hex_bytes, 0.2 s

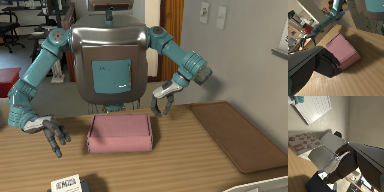R -236 444 511, 64 56 -53, 43 -83 -35, 90, tips 15 -6 124, 22 100 125, 4 99 125. L 76 458 731, 3 100 1, 99 -3 16, 8, tips 15 -35 124, 21 -57 125, 4 -58 126. Base. Camera 593, 1 47 88, 100 -1 0

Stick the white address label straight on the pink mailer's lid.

7B86C48E27CB7CF8410FB8008008008008008008008008007D988A8107F87DC8C9EAC800800800800800800800800800800800800
